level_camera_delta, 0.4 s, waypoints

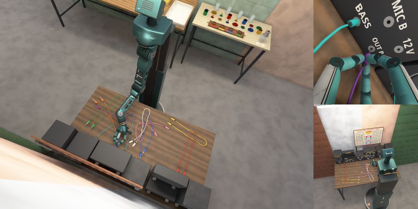R -177 1336 339, -31 34 -89, -87 -47 13, 8, tips 0 -12 152, 9 5 150, -12 7 152. Base. Camera 1374, 10 88 47, 99 -11 0

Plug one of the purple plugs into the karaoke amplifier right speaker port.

R498500493500500500492t501510495i478490485m521496489 B500500500
